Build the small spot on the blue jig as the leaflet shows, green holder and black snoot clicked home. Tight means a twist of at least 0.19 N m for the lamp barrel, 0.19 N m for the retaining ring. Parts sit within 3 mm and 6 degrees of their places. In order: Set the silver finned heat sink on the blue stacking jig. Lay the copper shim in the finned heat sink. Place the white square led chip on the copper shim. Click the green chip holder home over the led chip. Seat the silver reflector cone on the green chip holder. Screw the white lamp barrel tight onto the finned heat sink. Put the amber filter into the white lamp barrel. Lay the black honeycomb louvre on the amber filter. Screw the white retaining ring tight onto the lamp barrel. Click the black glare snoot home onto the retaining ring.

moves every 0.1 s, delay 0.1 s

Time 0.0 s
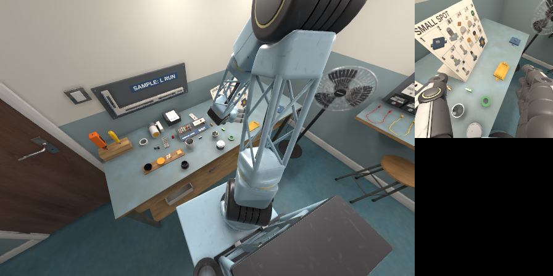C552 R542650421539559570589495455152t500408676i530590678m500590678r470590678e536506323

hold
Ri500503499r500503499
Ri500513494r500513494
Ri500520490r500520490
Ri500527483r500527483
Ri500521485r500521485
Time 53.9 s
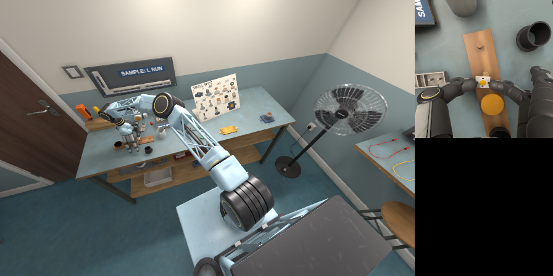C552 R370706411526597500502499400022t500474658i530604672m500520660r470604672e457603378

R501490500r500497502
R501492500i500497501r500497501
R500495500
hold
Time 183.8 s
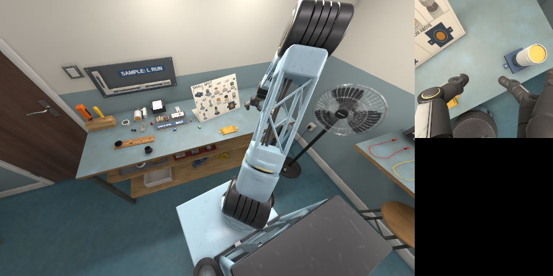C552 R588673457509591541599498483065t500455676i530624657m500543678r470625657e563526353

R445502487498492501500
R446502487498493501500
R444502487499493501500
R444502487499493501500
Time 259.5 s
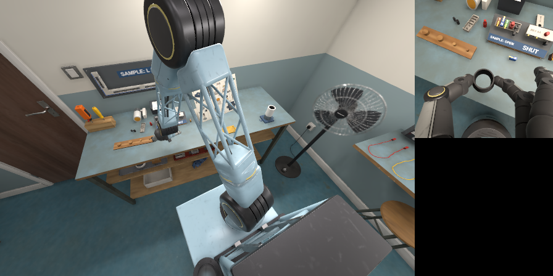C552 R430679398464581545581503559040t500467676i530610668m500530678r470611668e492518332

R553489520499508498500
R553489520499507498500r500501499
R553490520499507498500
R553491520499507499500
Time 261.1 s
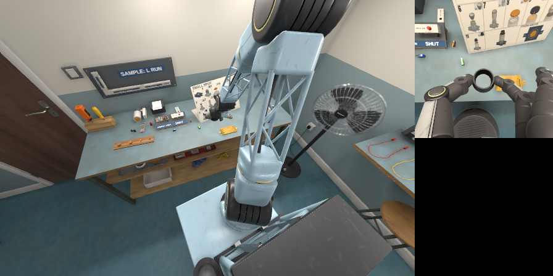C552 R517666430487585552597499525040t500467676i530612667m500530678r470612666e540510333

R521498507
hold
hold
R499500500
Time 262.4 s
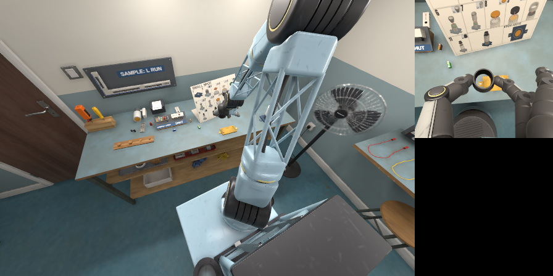C552 R531664436490584553598499519040t500467676i530612667m500530678r470612666e548511334

R554497520500506500500
R554497520501506499500
R553497520501507499500
R553497520502507499500
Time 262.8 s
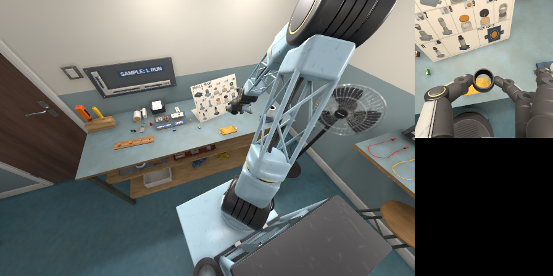C552 R554663444495584554599499511040t500467676i530612667m500530678r470612666e559514335

R553498519502507499500
R553498519501507499500
R552498520501507499500e522511507
R553499519502508499500e522512507
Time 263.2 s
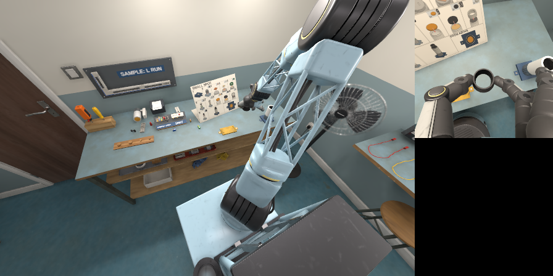C552 R576662453501583555600498501040t500467676i530612667m500530678r470612666e568518338

R556499520503509499500e520513509
R555500521503509500500e516513511
R552502519503509499500e512513514
R552503519504510499500e509514516
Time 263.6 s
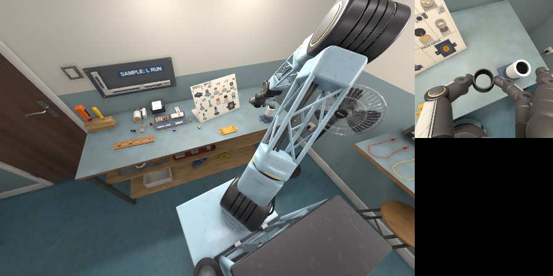C552 R599662461508582557599498489040t500467676i530612667m500530678r470612666e578523341

R552505519504511499500
R549510519505514499500
R545513518507516499500
R532513513507514499500
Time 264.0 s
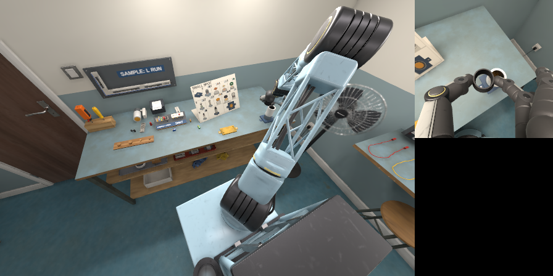C552 R621665469518579559596498473040t500467676i530612667m500530678r470612666e581530349

R520511508505511499500
R509505504503506499500
R501502501
hold
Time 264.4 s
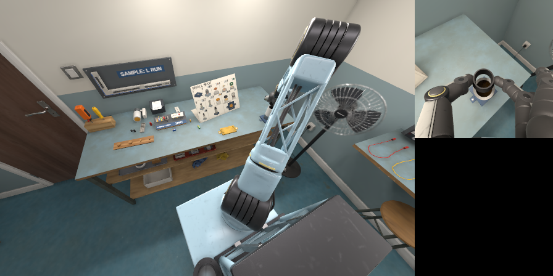C552 R632669474528575561591500458040t500467676i530612667m500530678r470612666e578535358

hold
hold
hold
hold
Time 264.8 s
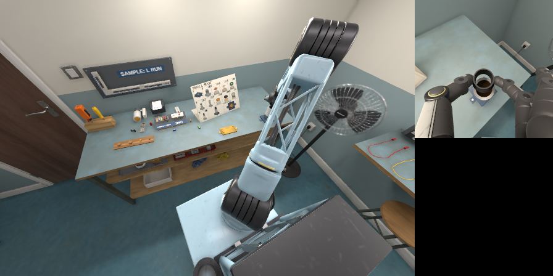C552 R632669473528574561591500458040t500467676i530612667m500530678r470612666e577535358

hold
R498504493t500504499m500494499
R497508488t500506498i500496503m500491498r500496503
R497508489i500493504r500492505
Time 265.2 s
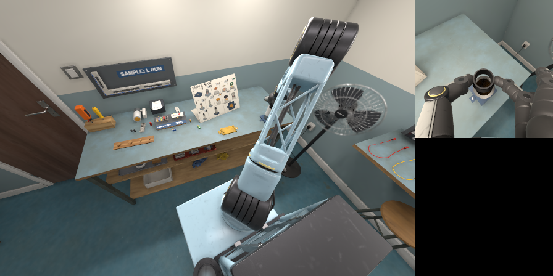C552 R631670471528574561591500458040t500467676i530612667m500530678r470612667e577534358

R498505495t500507498i500492505m500491498r500492505
R499503499i500493504r500492505
R500502499i500492504r500492504
hold
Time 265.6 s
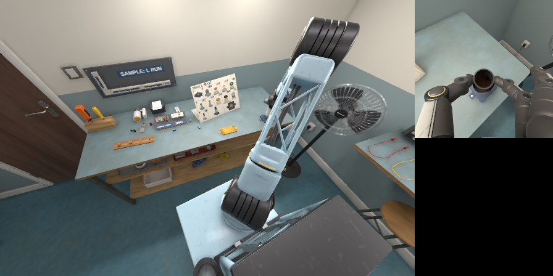C552 R630672470528574561591500458039t500467676i530603672m500530678r470603673e577534358

R500500500i500494503m500490498r500495502
Ri500496502r500496502
hold
hold
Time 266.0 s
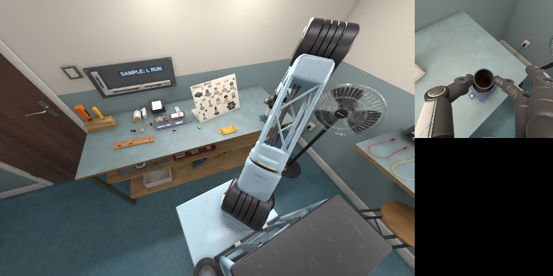C552 R631673469528574561591500458039t500467676i530596676m500530678r470596676e577535358

R500500500
R499501501
hold
R500502500
hold
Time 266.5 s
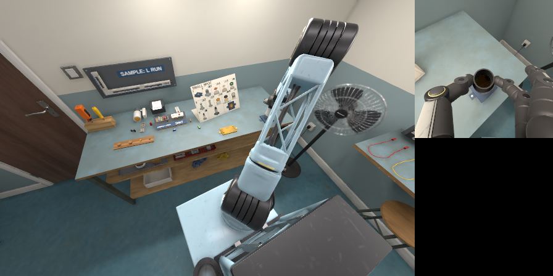C552 R630673470528574561591500458039t500467676i530596676m500530678r470595676e577535358

R500502500
R500502500
R500503500
R500504500
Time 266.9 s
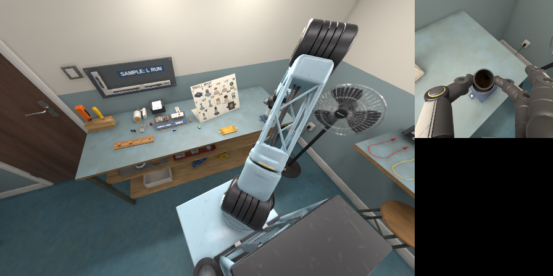C552 R631674470528574561591500458039t500468675i530596676m500530678r470595676e577535359

R500504500
R500504500
hold
hold
R500503501
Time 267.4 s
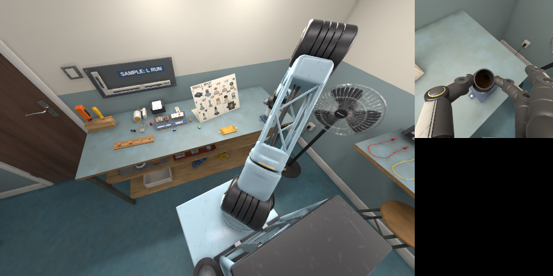C552 R631674470528574561591500458038t500468675i530596676m500530678r470595676e578536359

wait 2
R500503500
hold
R500503499
hold
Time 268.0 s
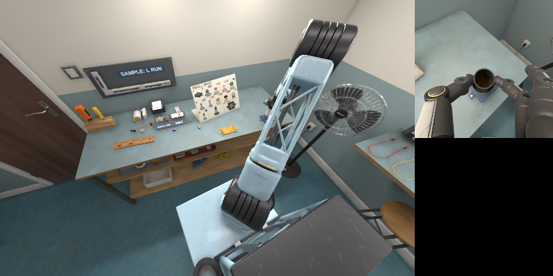C552 R631675470528574561591500458038t500468675i530596676m500530678r470595676e578536359

hold
R500502499
hold
hold
hold
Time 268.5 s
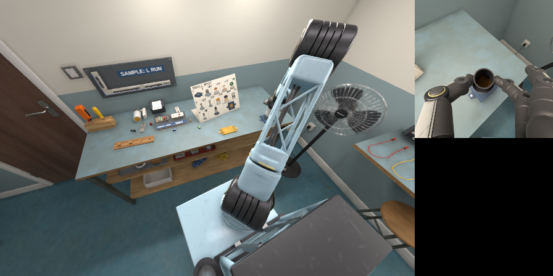C552 R631675469528574561591500458038t500468675i530596676m500530678r470595676e578536359

R500502500
R500501501
hold
hold
hold
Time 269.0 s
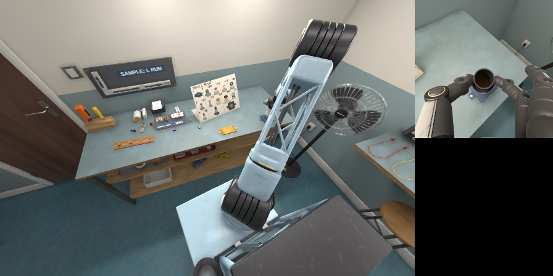C552 R631675469528574561591500458039t500468675i530596676m500530678r470595676e578536359

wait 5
R499504500t500512497i500504498m500480493r500505498
R499506500t500521493i500505497m500466486r500506497
R500508500t500528489i500503499m500457480r500503498
R500511500i500499501m500458481r500499500
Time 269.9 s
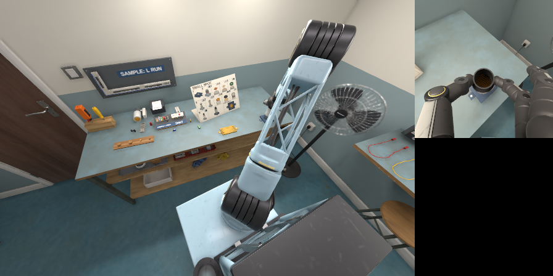C552 R631675470528574561591500458037t500468675i530599674m500528677r470599674e578536360

R500514500i500496502r500497501
R499517500r500497502
R500520500t500527490i500497501
R500522500
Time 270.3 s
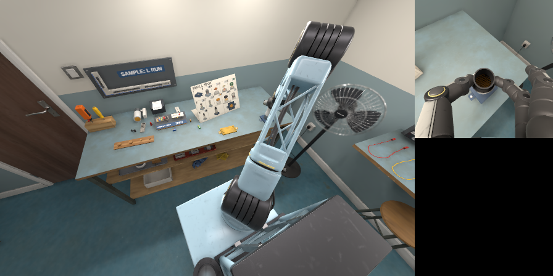C552 R631676470529573562591500458036t500469674i530596676m500529677r470597675e578537361

R499522500
R500524500
hold
hold
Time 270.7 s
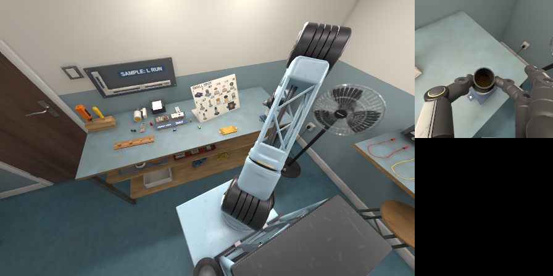C552 R631676471530572562591499458036t500469675i530595676m500528676r470596676e578537362

hold
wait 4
R499520500
R499517500
R499513500
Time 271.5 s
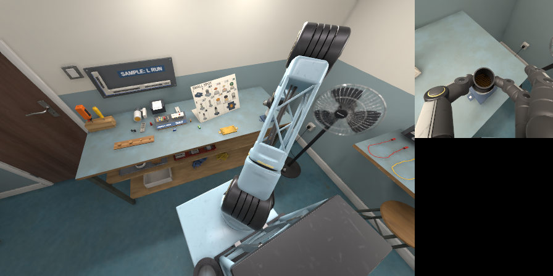C552 R631676470530572562591498458036t500469675i530595676m500528676r470596676e577537362

R499508500
R500504500
R500500500
R500497500
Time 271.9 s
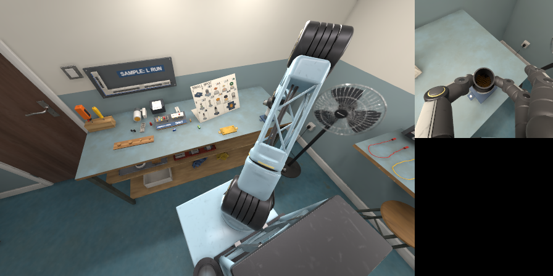C552 R631676470529574561591499458036t500469675i530595676m500528677r470596676e577536360

R500495500
R499494500
R499494500
hold
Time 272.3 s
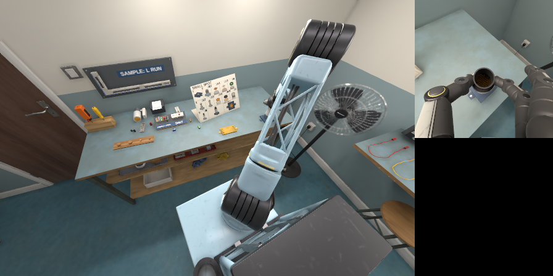C552 R631675469529574560591499458036t500469675i530595676m500528677r470596676e577536359

hold
R499498500
hold
hold
R499499500
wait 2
R499500499
R499502499t500521493m500467487r500499500
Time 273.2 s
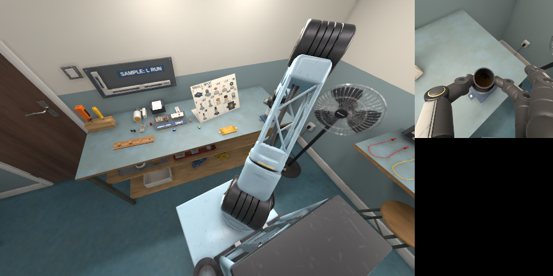C552 R631674470529574560591499458036t500469675i530595676m500528677r470596676e577535359

R499503500t500507498m500488497
R499503500t500499500m500500501r500501500
R499502500m500501500r500501500
R500501499
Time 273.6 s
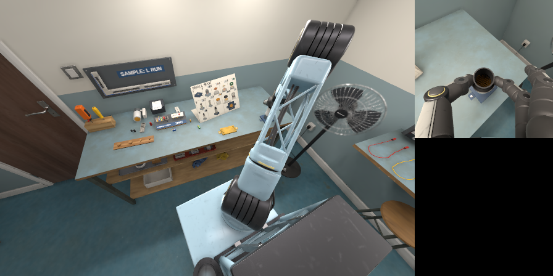C552 R630675470529574560591499458039t500467675i530595676m500530678r470595676e577536360

Rt500499500m500500499
Rt500497500m500501500
R500501500t500493500i500510495m500506500r500509495
Rt500493500i500517491m500507500r500516491
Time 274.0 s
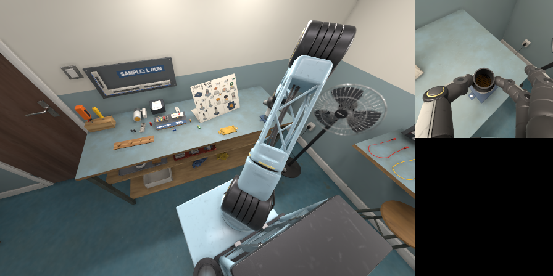C552 R630676470528574561591500458042t500466675i530595676m500532677r470596676e578536359

Rt500496500i500517490m500505500r500517490
Rt500499501i500516489r500516489
R500500499t500500501i500514490r500512491
Ri500510492r500510492
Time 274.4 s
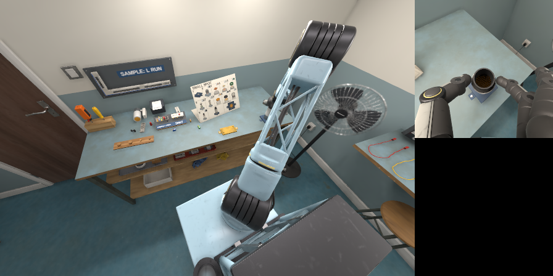C552 R631676470528574561591500458054t500460675i530614666m500538678r470614666e578536360

hold
Ri500503498r500503497
hold
hold
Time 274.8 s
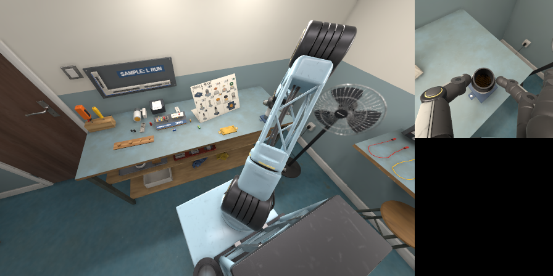C552 R631676469528574561591500458054t500460676i530624658m500538678r470624658e578536359

R499496499r500504497
R499492497
R497485494r500502498
R496479491t500498500m500502501
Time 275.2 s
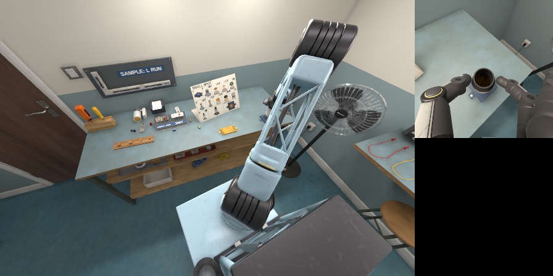C552 R630674469528574561591500458054t500460676i530625657m500538678r470624657e578535358

R493472485t500494500m500506501
R491467480t500491500m500509500
R489465476t500489500m500510500
R489467476t500489500m500510500
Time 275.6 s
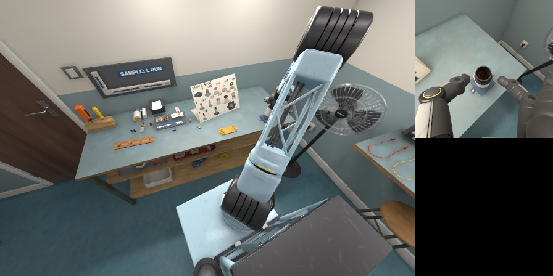C552 R628663463528574561591500458063t500456676i530625657m500543678r470624657e574527350

R491476482
R495485489
R498494496
hold
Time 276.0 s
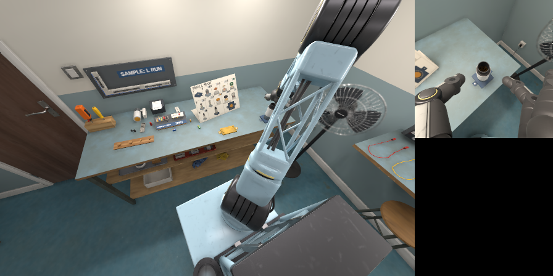C552 R624653455528574561591500458082t500446676i530625657m500552678r470624657e569519340

R500500500
hold
hold
hold
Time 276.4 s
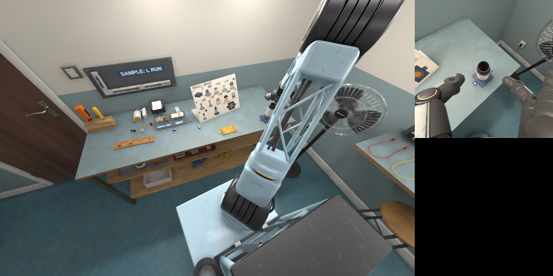C552 R624652455528574561591500458083t500446676i530625657m500552678r470624657e569519339

hold
hold
hold
hold
